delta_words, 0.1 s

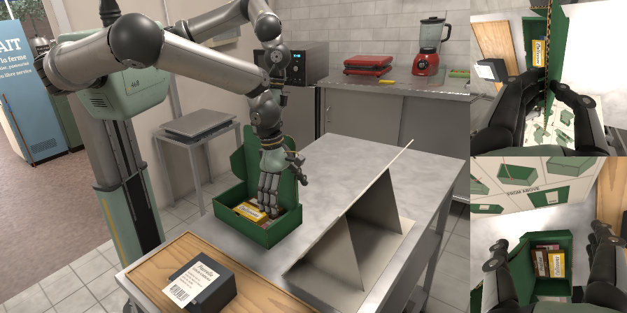R 87 482 719, 17 98 -10, -74 7 -66, 126, tips 0 -78 144, 23 74 146, 0 74 146, -23 74 146. L 58 380 896, -20 97 -17, 73 26 63, 0, tips 0 9 143, 23 -6 146, 0 -5 146, -23 -5 145. Base. Camera 1516, -5 44 90, 99 11 0

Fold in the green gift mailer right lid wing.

R left 33 down 2 away 9 tipaway 2 tipleft 2t500503501i500500500m500500500r500499500 L right 1 down 4 away 1 tipaway 0t500480489i500512494m500517491r500509496 B500500500
